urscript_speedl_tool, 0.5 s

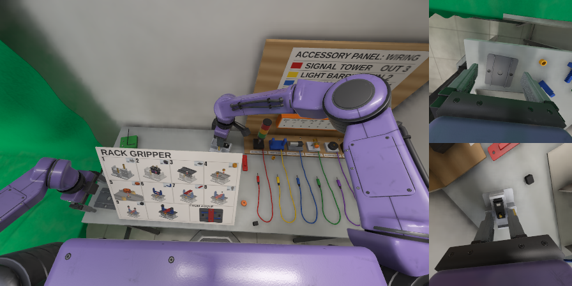R 33 624 409, -5 100 2, -35 0 -94, 32. L -429 638 178, 0 100 0, 12 0 99, 94. Base. Head 1 58. Camera 1536, 0 84 54, 100 0 0

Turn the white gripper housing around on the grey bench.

speedl(in_tool([-0.002, 0.001, -0.002, 0.00, 0.03, 0.00]), a=5) # right
rq_move(55) # right
speedl(in_tool([0.000, 0.000, 0.000, 0.00, 0.00, 0.00]), a=5) # left
rq_move(0) # left
set_base([0.000, 0.000, 0.000])
set_head([0.00, 0.00])
